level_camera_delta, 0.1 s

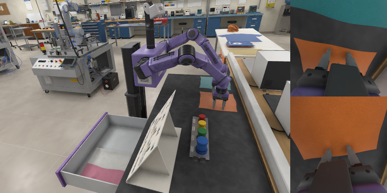R 466 689 991, 0 100 0, 95 0 -30, 50. L 527 689 1185, 0 100 0, 95 0 -31, 50. Base. Camera 1502, -4 50 87, 100 7 0

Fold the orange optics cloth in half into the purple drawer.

R500505500500500500499 L500504500500500500501 B500500500
